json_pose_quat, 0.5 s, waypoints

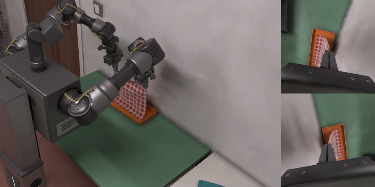R 608 -129 1015, 20 0 -98, -98 1 -20, 2. L 611 113 1009, 20 0 -98, 98 -1 20, 2. Base. Camera -596 -1141 2182, 60 52 -61, 68 -73 5
{"right": {"position": [0.608, -0.129, 1.015], "rotation": [0.072, -0.701, 0.706, -0.071], "gripper": 0.002}, "left": {"position": [0.611, 0.113, 1.009], "rotation": [0.072, 0.707, 0.700, 0.074], "gripper": 0.002}, "base": [0.000, 0.000, 0.000]}

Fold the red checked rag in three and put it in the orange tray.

{"right": {"position": [0.648, -0.129, 0.964], "rotation": [0.075, -0.701, 0.706, -0.073], "gripper": 0.000}, "left": {"position": [0.652, 0.113, 0.959], "rotation": [0.074, 0.707, 0.700, 0.076], "gripper": 0.000}}
